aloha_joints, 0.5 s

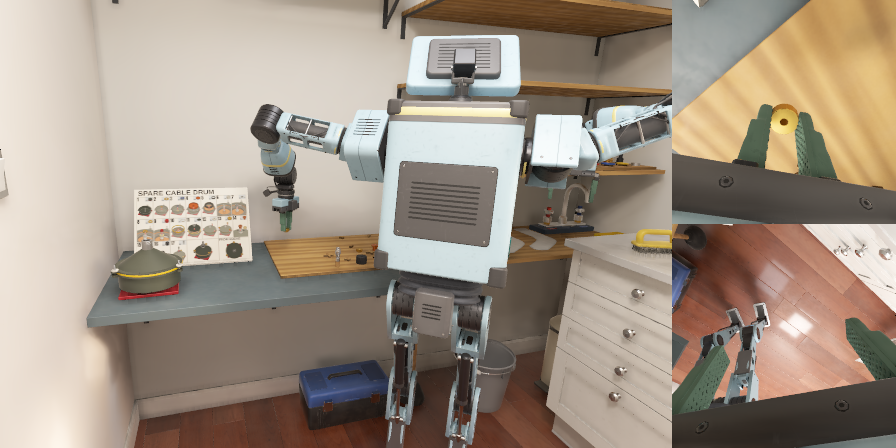R joints -20 116 29 126 108 -76 46, 326 -348 1116, 0 0 -100, 0 -100 0, 110. L joints 50 110 -84 103 98 -50 70, 175 641 922, -1 0 -100, 98 -19 -1, 23. Torso joints 519. Base. Camera -1239 -135 1359, 90 36 -25, 38 -93 3
[0.878, 1.921, -1.458, 1.799, 1.714, -0.878, 1.226, 0.21, -0.349, 2.020, 0.501, 2.203, 1.892, -1.332, 0.806, 1.00, 0.519, 0.000, 0.000, 0.000]

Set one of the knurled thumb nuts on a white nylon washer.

[0.892, 2.132, -1.662, 1.807, 1.895, -0.753, 1.258, 0.11, -0.349, 2.021, 0.502, 2.203, 1.892, -1.332, 0.806, 1.00, 0.519, 0.000, 0.000, 0.000]
